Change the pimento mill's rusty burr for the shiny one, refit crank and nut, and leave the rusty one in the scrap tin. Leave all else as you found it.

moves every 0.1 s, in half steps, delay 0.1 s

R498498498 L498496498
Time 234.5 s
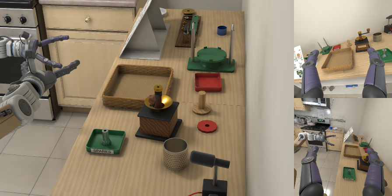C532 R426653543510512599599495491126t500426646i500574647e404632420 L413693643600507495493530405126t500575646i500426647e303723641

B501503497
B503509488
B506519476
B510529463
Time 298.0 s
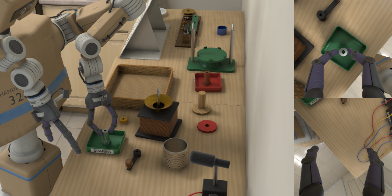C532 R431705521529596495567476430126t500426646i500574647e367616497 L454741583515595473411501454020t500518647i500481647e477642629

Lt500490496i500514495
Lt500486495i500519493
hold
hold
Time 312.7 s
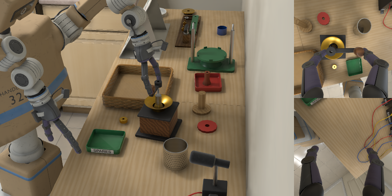C532 R431705521529596495567476430126t500426646i500574647e367616497 L498702595526594479471487405090t500556646i500450647e473628663

hold
hold
L496504501
L495510503
L497510504
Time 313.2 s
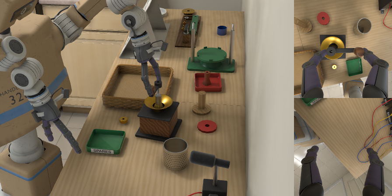C532 R431705521529596495567476430126t500426646i500574647e367616497 L498704596526594479471487405090t500556646i500450647e474628663

L498506502t500479500i500530496
L498508500
L496508499
hold
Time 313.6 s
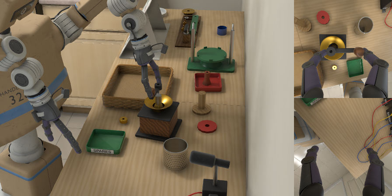C532 R431705521529596495567476430126t500426646i500574647e367616497 L498706596526594479471487405090t500556646i500450647e474629663

hold
L498498500
hold
hold
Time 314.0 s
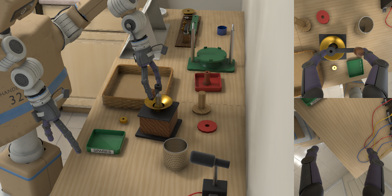C532 R431705521529596495567476430126t500426646i500574647e367616497 L498706596526594479471487405090t500556646i500450647e475630663

L496504501
L496512499
L498518500
L498518500
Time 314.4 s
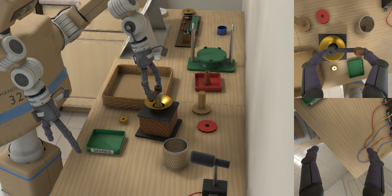C532 R431705521529596495567476430126t500426646i500574647e367616497 L498709596526594479471487405090t500556646i500450647e476631663

L498514500
L496512499t500484501i500523498
L496508499t500495501i500508500
Lt500501500i500499500
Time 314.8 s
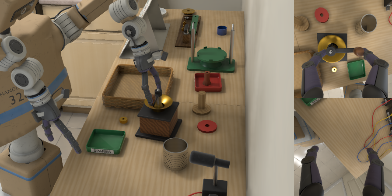C532 R431705521529596495567476430126t500426646i500574647e367616497 L498712596526594479471487405090t500556646i500449647e476632662

Lt500503500i500497500
L498498500t500505499i500496500
Lt500509500i500489500
L498498502t500507500i500489500
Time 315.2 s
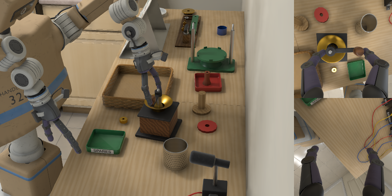C532 R431705521529596495567476430126t500426646i500574647e367616497 L498712595526594479471487405102t500562646i500444647e477632662

Lt500502500i500493500
Lt500498500
hold
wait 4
L498482500
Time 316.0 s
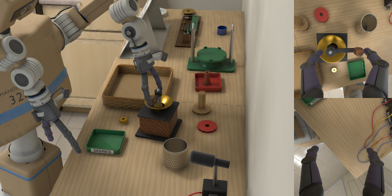C532 R431705521529596495567476430126t500426646i500574647e367616497 L498712596526594479471487405111t500564646i500437647e477633662

L498462500t500493501i500505500e486480500
L496442499t500487501i500511500e477470503
L493434503500496500500t500488500i500511500
L484448510497474508500i500511500
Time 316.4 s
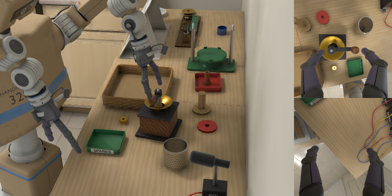C532 R431705521529596495567476430126t500426646i500574647e367616497 L497703596526594479471487405092t500553646i500445647e473628663

L471470518492450517500t500496500i500512500
L460502525489428523500t500497500i500512500
L453526530489420523500t500495500i500512500
L449536531490414525500t500493500i500512500e505508509
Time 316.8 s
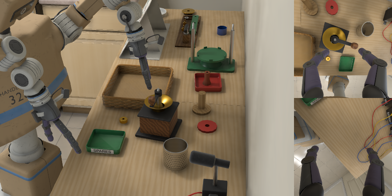C532 R431705521529596495567476430126t500426646i500574647e367616497 L492701599522596483510480403076t500549646i500457647e472627665

L447536533490412525500t500492500i500511500e497498510
L447536531493412523500t500492500i500505500e499500508
L447538531493410521500t500492500i500504500e507510505
L449542531495408522500t500499500i500503500e512516502
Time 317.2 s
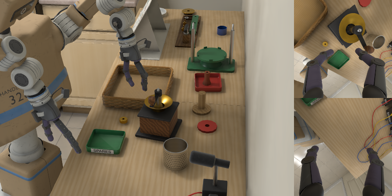C532 R431705521529596495567476430126t500426646i500574647e367616497 L480710607515598488572481434056t500539646i500467647e472628668

L453544530497408520500t500494499i500513497
L458550526499408520500t500495500i500501500
L463554521499410518500t500495500
L469560518502410516500t500499500i500497501
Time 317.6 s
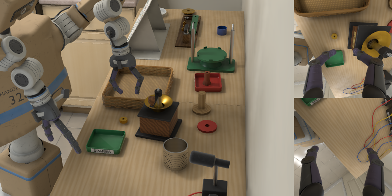C532 R431705521529596495567476430126t500426646i500574647e367616497 L472721612507600494599492491045t500533646i500472646e476633667

L476562515502410512500t500498500i500497500
L484556510505420511500
L489546505503436508500
L494532501501458504500
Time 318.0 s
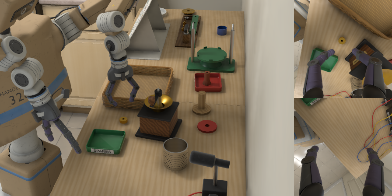C532 R431705521529596495567476430126t500426646i500574647e367616497 L469732615502600499591499541046t500532646i500469646e480638663

L496524501502476502500
L498516502
L496510501500496500500
L498506500
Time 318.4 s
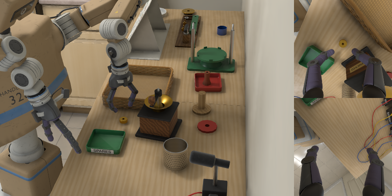C532 R431705521529596495567476430126t500426646i500574647e367616497 L468737615500600500584500555046t500532646i500469646e483643660

L498502500500500500500
L498500500
hold
hold
hold
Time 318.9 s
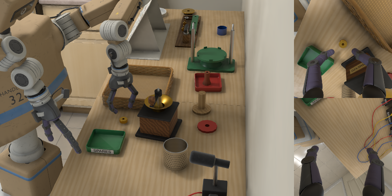C532 R431705521529596495567476430126t500426646i500574647e367616497 L468738615500600500584500555046t500532646i500469646e483643660

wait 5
L496514501
L495532503
L497546504
L497552504t500494500i500505500
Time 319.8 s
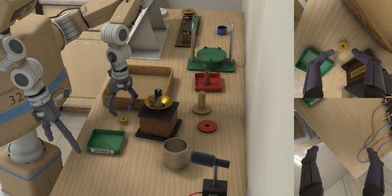C532 R431705521529596495567476430126t500426646i500574647e367616497 L468744615500600500584500555046t500532646i500469646e485647658

L498544502t500488500i500512500
L498532502t500488500e508520489
L498516500t500499500i500501500
Lt500495499i500507498
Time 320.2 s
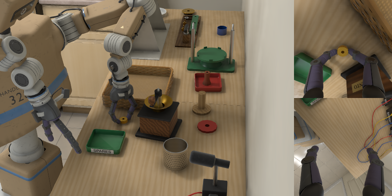C532 R431705521529596495567476430126t500426646i500574647e367616497 L468751615500600500584500555027t500522646i500478647e487652656

Lt500489496i500516494
Lt500481493i500526490
hold
Li500524490
